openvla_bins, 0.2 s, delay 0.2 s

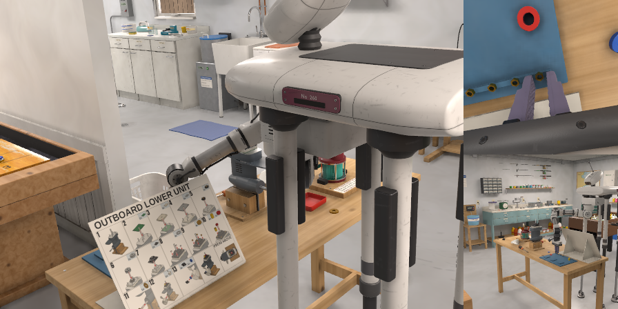R -159 278 1746, 7 94 33, 74 -27 61, 17. Base. Camera 858, -7 -94 -33

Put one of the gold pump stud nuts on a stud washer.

128 128 128 128 128 128 15 128 128 128
